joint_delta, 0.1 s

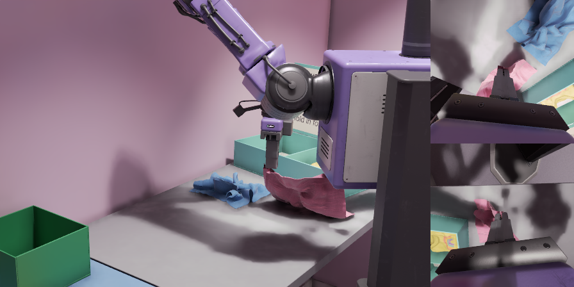R joints 97 3 81 118 -59 -95 82, 254 81 136, -1 1 -100, -86 51 1, 3. L joints 155 40 15 140 -55 -54 -34, 341 227 137, 0 0 -100, 95 -30 0, 1. Torso joints 760. Base. Camera -1114 455 625, 96 -6 -29, -5 -100 2

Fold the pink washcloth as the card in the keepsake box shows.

R530558540527564461424501 L561514517495594430476499 B500500500
